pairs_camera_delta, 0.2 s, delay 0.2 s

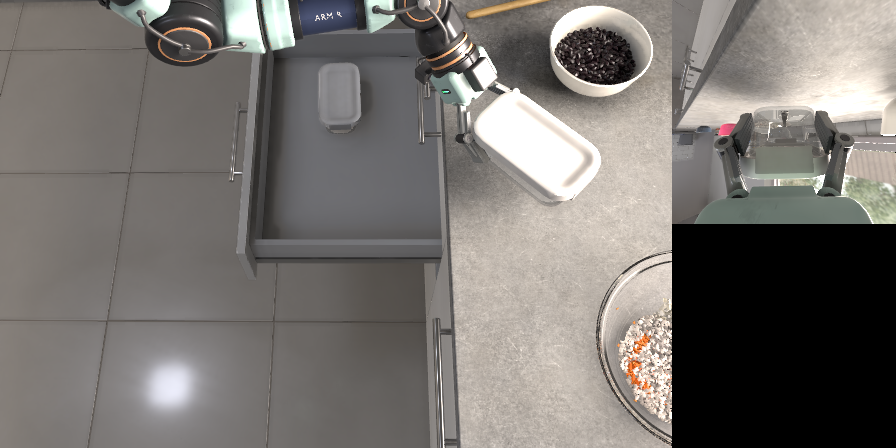R 237 -124 1039, 55 74 38, 70 -66 27, 76. Camera 1414, -5 -41 -91

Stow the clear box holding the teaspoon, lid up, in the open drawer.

position x=-4 y=-6 z=+2 rotation rx=-0.2 ry=+0.2 rz=-0.1 grip=-16
